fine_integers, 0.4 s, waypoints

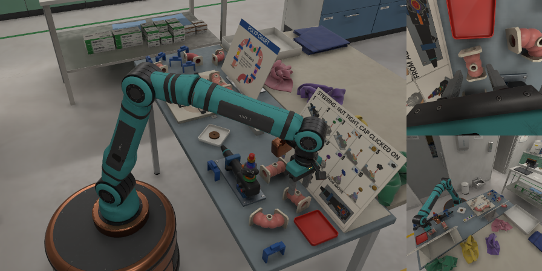R 385 -681 930, 0 1 -100, -99 16 1, 53. Base. Camera -420 -1108 1848, 52 58 -63, 74 -67 0
38524,-68108,93045,-20385,23897,115,5315,0,0,0

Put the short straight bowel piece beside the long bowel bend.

38605,-68211,88039,-20382,23895,120,5315,0,4,0
